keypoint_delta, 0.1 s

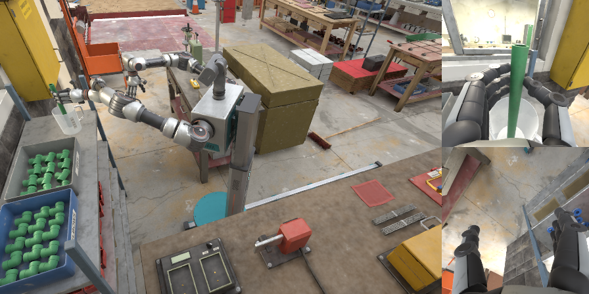R -524 843 1435, 0 100 0, -32 0 -95, 126, tips 0 -75 145, 23 74 147, 0 74 147, -23 74 147. L -882 712 1193, -100 1 -4, -4 0 100, 19, tips 0 21 144, 23 -15 146, 0 -15 146, -23 -15 146. Base. Camera 1143, 3 67 75, 100 -4 0

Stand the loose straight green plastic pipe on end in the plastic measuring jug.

R500500500 L501516500501500486499500516t500476490i500514495m500515494r500514495 B500500500
